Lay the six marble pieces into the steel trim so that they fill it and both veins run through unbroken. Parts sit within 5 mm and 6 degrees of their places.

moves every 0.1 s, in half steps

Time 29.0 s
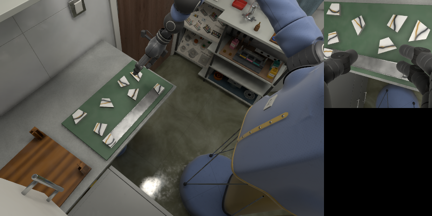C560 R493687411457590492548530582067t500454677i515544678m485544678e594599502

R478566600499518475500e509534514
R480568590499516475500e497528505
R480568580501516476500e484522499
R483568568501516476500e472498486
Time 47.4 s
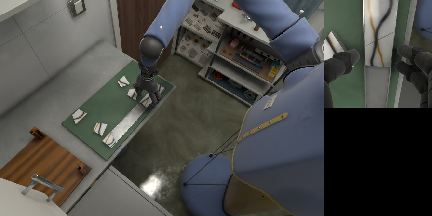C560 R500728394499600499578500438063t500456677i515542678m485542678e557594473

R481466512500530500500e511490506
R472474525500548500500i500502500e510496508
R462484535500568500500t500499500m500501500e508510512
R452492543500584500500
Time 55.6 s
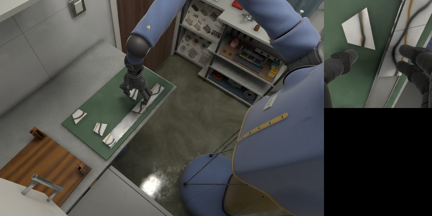C560 R487727396501600499594499465067t500454676i515544678m485544678e553583461

R473514560502464500500e506506511
R481510539502476500500e502520517
R492504517500488500500e501522515
hold
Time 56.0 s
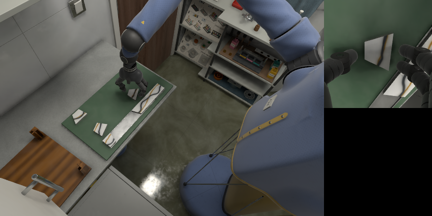C560 R482730405501600499599498484067t500454676i515544678m485544678e554585464

hold
hold
R500506498502500502500t500504500i500496500m500496500
R500514498503502503500t500505500i500495500m500495500
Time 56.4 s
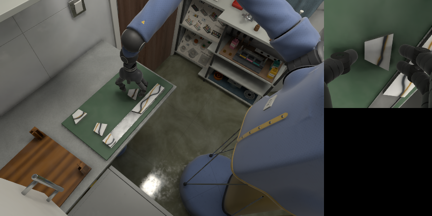C560 R482730405501600499599499484066t500455676i515543678m485543678e554585464

R500518498t500501500i500499500m500499500
R501516496t500507499i500495499m500495499
R501512496t500501500i500499500m500499500
R500508498t500507499i500495499m500495499
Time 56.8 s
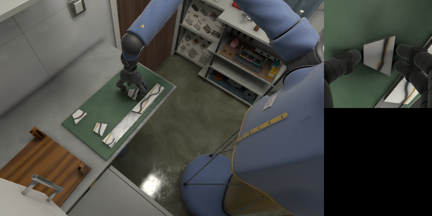C560 R482734405500600500599500483056t500460676i515539678m485539678e552588464

Rt500499501i500500501m500500501
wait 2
Ri500501500
Rt500505500i500496500m500496500
Ri500495500m500495500
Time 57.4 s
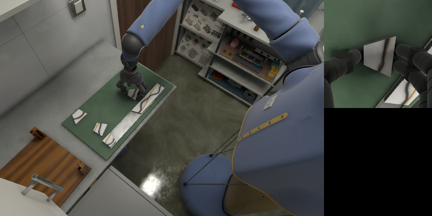C560 R482734405500600500599500483055t500460677i515538678m485538678e552588464

Rt500506500i500495500
Rt500505500i500495500m500495500
Rt500501500i500499500m500495500
Rt500506498i500496499m500496499
Rt500516495i500489497m500489497
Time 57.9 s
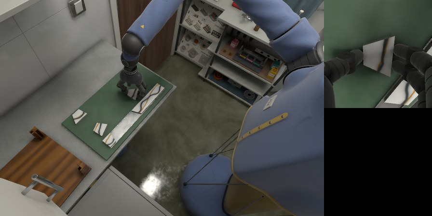C560 R482734405500600500599500483047t500465677i515534678m485535678e552588464

Rt500524492i500482495m500483495
R500498498t500522493
R500492498
R501482496t500520494m500484496
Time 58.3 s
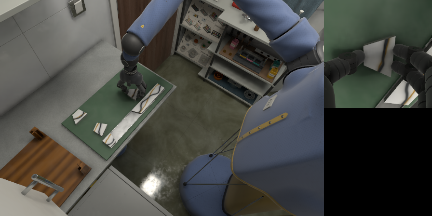C560 R482734405500600500599500483044t500467676i515533678m485534678e552588464

R502472490500502500500
R503464476500506500500t500519494m500485496
R505468440500520500500i500484496
R505476403500536500500m500485497e466502458
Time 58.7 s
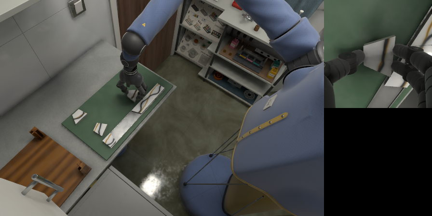C560 R482728397500600500596500473044t500467676i515533678m485534678e552586462

R505494376500546500500e451516444
R506506370502548500500e443530440
R507512395500540500500e453532453
R506508426500528502500
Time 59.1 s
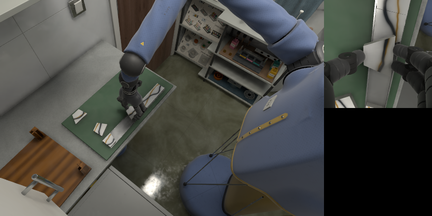C560 R483729375500600501584500446044t500467676i515533678m485534678e542589450

R504504462500514500500t500518495m500486497
R503498486498504500500i500485496
hold
hold
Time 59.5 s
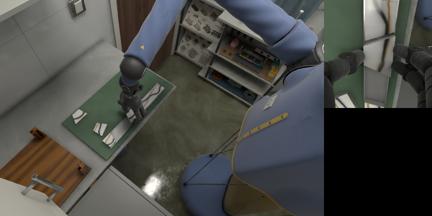C560 R484729371500600500581500441044t500467676i515533678m485534678e540591448

R502504498500502500500
R502510498500504500500
R502512500
R500512500
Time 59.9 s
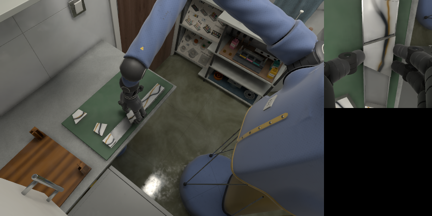C560 R484732371500600500580500440044t500467676i515533678m485534678e539592448

R500510498
R502508498
R502506500
R502504500
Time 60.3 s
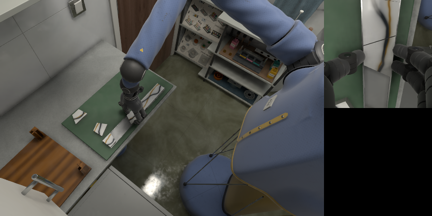C560 R484734371500600500580500440044t500467676i515533678m485534678e539594449

R502502498
R502502498502500500500
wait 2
R500500498t500509498i500493499m500493499
Rt500501500i500499500m500499500
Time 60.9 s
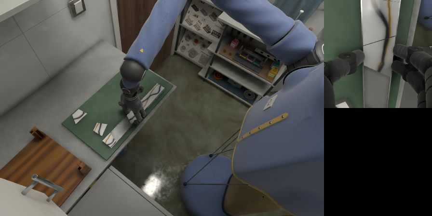C560 R484734371500600500580500440046t500465677i515534678m485535678e539594449

R502498498t500499500i500501500m500501500
R502496498t500498500i500503500m500503500
R500486498t500497500i500504500m500504500
R499474496t500492500i500508500m500508500
R484466490500496500500t500490500i500508500m500508500
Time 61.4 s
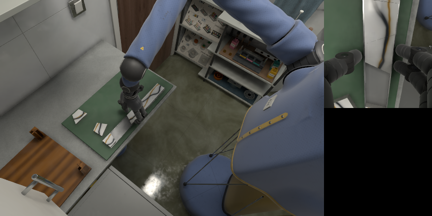C560 R484731371500600500580500440058t500460677i515540678m485541678e539593449

R463464482500490500500
R426472465500478500500e474484441
R392484450500468500500m500501500
R375500444500464500500
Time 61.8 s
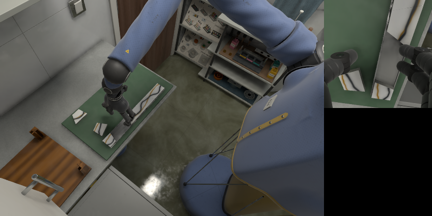C560 R469726365500600500588500452067t500454677i515544678m485544678e534590437

R379514447500466500500
R401518458502472502500
R433512469502480502500
R470504485500490502500e485510464
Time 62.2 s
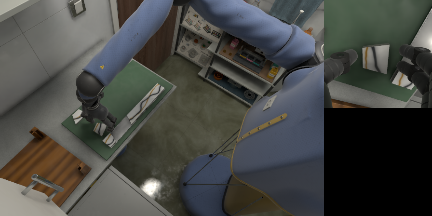C560 R448729356502600500596499471068t500454677i515544678m485544678e525595418

R493500494499496504500
hold
hold
hold
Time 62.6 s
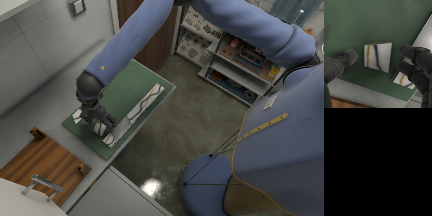C560 R447729355500600500596500473068t500454677i515544678m485544678e525594417

R500498498
R500498498
R500498500
hold
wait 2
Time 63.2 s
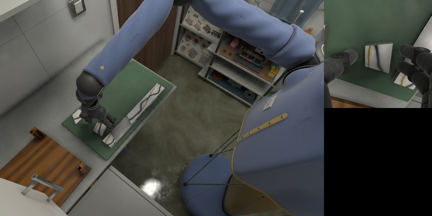C560 R447730355500600500596500473068t500454677i515544678m485544678e525594417

R503506497500500498500t500505500i500495500m500495500
R503514497
R503518497t500501500i500499500m500499500
R500516498t500507499i500495499m500495499
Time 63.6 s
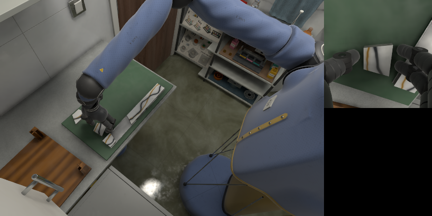C560 R447733355501600500596499473061t500457677i515541678m485541678e525596416

R500512498t500501500i500499500m500499500
R502508498t500506499i500495499m500495499
Rt500499500i500501500m500500501
hold
hold
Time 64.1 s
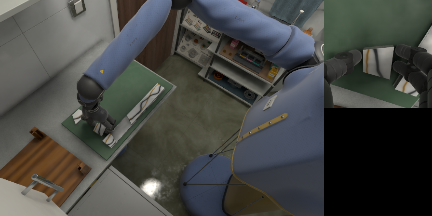C560 R447734355501600500596499473055t500460676i515539678m485537678e524598416

Rm500502500
Rt500504500i500496500m500496500
Rm500495500
Rt500504500i500496500
R500500498t500504500i500496500m500495500
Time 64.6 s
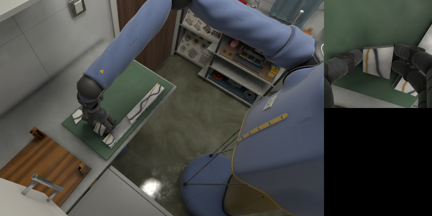C560 R447734355501600500596499473050t500463676i515536678m485536678e524598416

Rt500504500i500496500m500495500
Rt500500501i500501500m500499500
Rt500510498i500493499m500491498
Rt500520494i500485497m500484496
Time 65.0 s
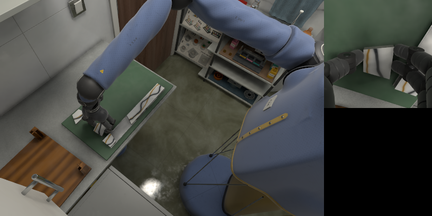C560 R447734355501600500596499473046t500466677i515534678m485534678e524598416

Rt500526491i500480495m500479494
R503492497t500523492i500483495m500482495
R503484497i500482495m500481495
R505474497500502500500t500520494i500484496m500484496
